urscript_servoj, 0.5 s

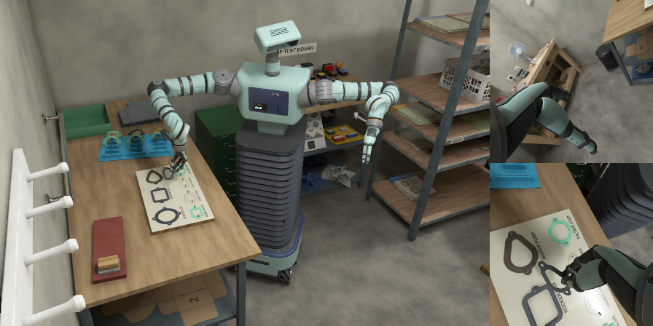R joints 78 74 -76 105 -122 100 51, 478 -327 100, 45 -41 -80, -71 38 -59, 0, tips 13 34 104, 19 43 105, 3 43 106. L joints -50 75 66 131 106 -74 39, 322 459 224, 0 0 -100, -100 0 0, 81, tips 13 10 103, 18 -89 104, 3 -89 105. Torso joints 214. Base. Camera 1857 388 1126, -81 -23 -54, -28 96 1
servoj([1.3533, 1.2913, -1.3242, 1.8411, -2.1356, 1.7461, 0.8954]) # right
rq_move(255) # right
set_thumb([0.013, 0.034, 0.104]) # right
set_index([0.019, 0.043, 0.105]) # right
set_middle([0.003, 0.043, 0.106]) # right
servoj([-0.8671, 1.3082, 1.1471, 2.2822, 1.8463, -1.2970, 0.6845]) # left
rq_move(0) # left
set_thumb([0.013, 0.010, 0.103]) # left
set_index([0.018, -0.089, 0.104]) # left
set_middle([0.003, -0.089, 0.105]) # left
set_torso([0.214])
set_base([0.000, 0.000, 0.0000])

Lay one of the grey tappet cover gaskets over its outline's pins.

servoj([1.4043, 0.9316, -1.3277, 1.7055, -2.3863, 1.7673, 1.3898]) # right
set_thumb([0.014, 0.047, 0.099]) # right
set_index([0.016, 0.035, 0.102]) # right
set_middle([0.004, 0.036, 0.102]) # right
servoj([-0.8676, 1.3062, 1.1485, 2.2837, 1.8472, -1.2975, 0.6841]) # left
